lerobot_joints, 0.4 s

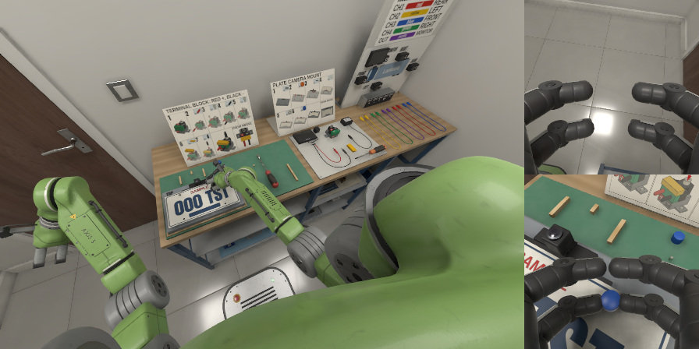R joints -15 -31 75 47 31 -49 79, 600 -2 85, 68 40 -62, 51 -86 0, 1, tips 18 -11 128, 18 6 127, -18 13 130, -18 -15 130. L joints 18 -9 58 74 4 -135 -160, 435 499 217, -10 70 -71, 99 15 0, 30, tips 18 23 130, 18 -23 131, -18 -23 130, -18 23 130. Torso joints 784. Base. Camera 98 -28 760, 52 -22 -82, -39 -92 0
{"right_j1.pos": -15.2, "right_j2.pos": -31.1, "right_j3.pos": 75.1, "right_j4.pos": 47.2, "right_j5.pos": 30.8, "right_j6.pos": -48.8, "right_j7.pos": 79.4, "right_grip.pos": 1, "right_thumb_x.pos": 18.5, "right_thumb_y.pos": -11.2, "right_thumb_z.pos": 127.9, "right_index_x.pos": 18.4, "right_index_y.pos": 6.0, "right_index_z.pos": 127.0, "right_middle_x.pos": -18.4, "right_middle_y.pos": 13.0, "right_middle_z.pos": 130.2, "right_ring_x.pos": -18.4, "right_ring_y.pos": -15.5, "right_ring_z.pos": 130.1, "left_j1.pos": 18.4, "left_j2.pos": -9.3, "left_j3.pos": 58.0, "left_j4.pos": 74.1, "left_j5.pos": 3.9, "left_j6.pos": -134.8, "left_j7.pos": -159.9, "left_grip.pos": 24, "left_thumb_x.pos": 18.4, "left_thumb_y.pos": 22.9, "left_thumb_z.pos": 130.3, "left_index_x.pos": 18.4, "left_index_y.pos": -22.8, "left_index_z.pos": 130.7, "left_middle_x.pos": -18.4, "left_middle_y.pos": -22.7, "left_middle_z.pos": 130.4, "left_ring_x.pos": -18.4, "left_ring_y.pos": 22.7, "left_ring_z.pos": 130.5, "t1.pos": 784.5, "forward.pos": 0.0, "left.pos": 0.0, "turn_left.pos": 0.0}

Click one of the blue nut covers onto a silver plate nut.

{"right_j1.pos": -15.3, "right_j2.pos": -30.7, "right_j3.pos": 73.7, "right_j4.pos": 47.1, "right_j5.pos": 30.9, "right_j6.pos": -46.9, "right_j7.pos": 78.1, "right_grip.pos": 0, "right_thumb_x.pos": 18.5, "right_thumb_y.pos": -10.2, "right_thumb_z.pos": 127.8, "right_index_x.pos": 18.4, "right_index_y.pos": 5.0, "right_index_z.pos": 127.0, "right_middle_x.pos": -18.4, "right_middle_y.pos": 5.0, "right_middle_z.pos": 126.2, "right_ring_x.pos": -18.4, "right_ring_y.pos": -7.4, "right_ring_z.pos": 126.0, "left_j1.pos": 18.4, "left_j2.pos": -9.3, "left_j3.pos": 58.0, "left_j4.pos": 74.1, "left_j5.pos": 3.9, "left_j6.pos": -134.8, "left_j7.pos": -159.9, "left_grip.pos": 24, "left_thumb_x.pos": 18.4, "left_thumb_y.pos": 22.9, "left_thumb_z.pos": 130.3, "left_index_x.pos": 18.4, "left_index_y.pos": -23.1, "left_index_z.pos": 130.0, "left_middle_x.pos": -18.4, "left_middle_y.pos": -22.8, "left_middle_z.pos": 130.3, "left_ring_x.pos": -18.4, "left_ring_y.pos": 22.6, "left_ring_z.pos": 130.4, "t1.pos": 784.5, "forward.pos": 0.0, "left.pos": 0.0, "turn_left.pos": 0.0}
